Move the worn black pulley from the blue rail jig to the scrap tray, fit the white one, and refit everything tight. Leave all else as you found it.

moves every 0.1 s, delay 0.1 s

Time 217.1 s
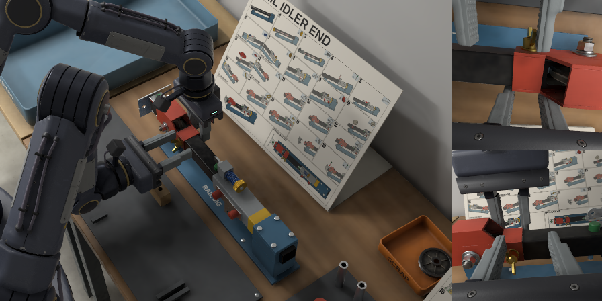C551 R477777481581509558558501419049e441696434 L485785493501600501442500581028e412694489

R497500499 L500487499
R491499497 L500476499
R483498492 L500465500
R479493483497500504500e496487489 L494462504500500500527
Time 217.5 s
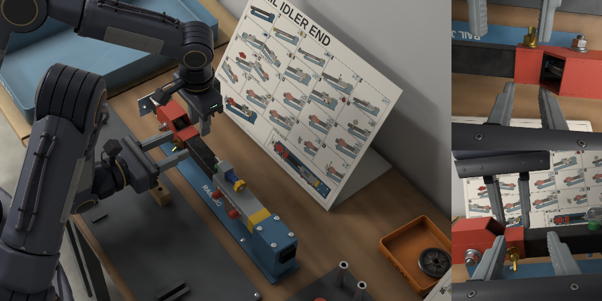C551 R473777479581509558558500418048e439695435 L485776493501600501442500581028e410691489

R479487472493500509500e500469468 L484465509
R482481462490501514500e504454442 L474471515
R485478458488501518500e504450419 L466477519
R488478459487500519500e502454406 L464481520
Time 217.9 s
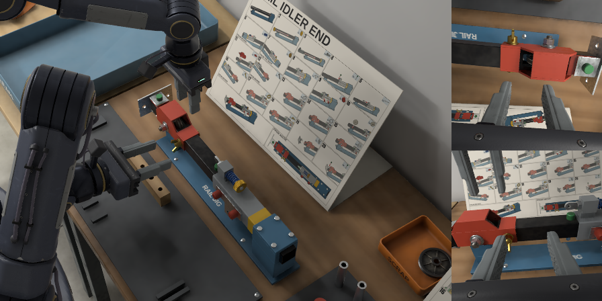C551 R466770466578530554557500418048e439679413 L476764499501600501442500581050e399685490

R490481465489500516500 L470485517
R492487474492500512500 L478490512
R495494487496500507500 L488495506
hold
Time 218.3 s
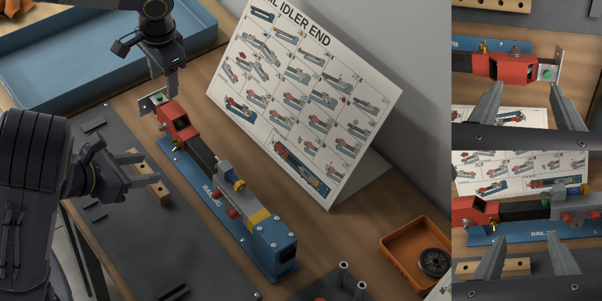C551 R463765455571549550557500418048e439670387 L466759504501600501442500581055e391681492

hold
R500499500
hold
hold
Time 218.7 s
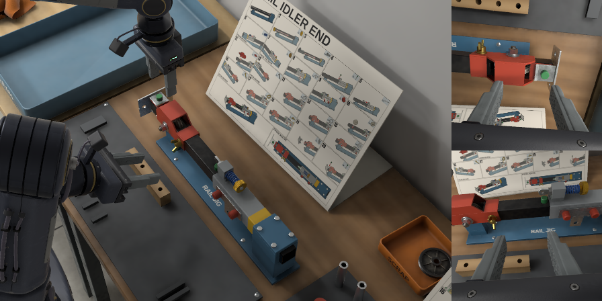C551 R463764455571550550558500418048e439670386 L466759505501600501442500581055e391681492

hold
hold
hold
hold
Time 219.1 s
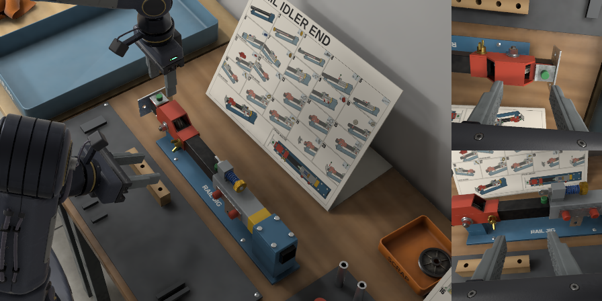C551 R463764455571550550557500418048e439670386 L466759505501600501442500581055e391681492

hold
hold
hold
hold
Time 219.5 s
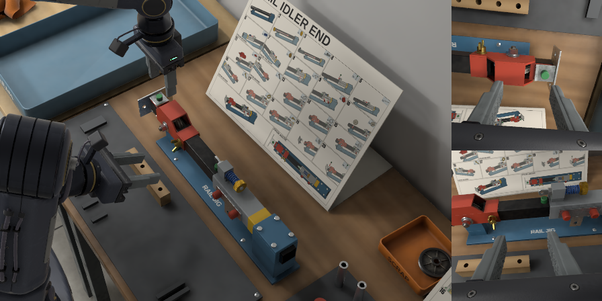C551 R463764455571550550557500418048e439670386 L466759505501600501442500581055e391681492

done
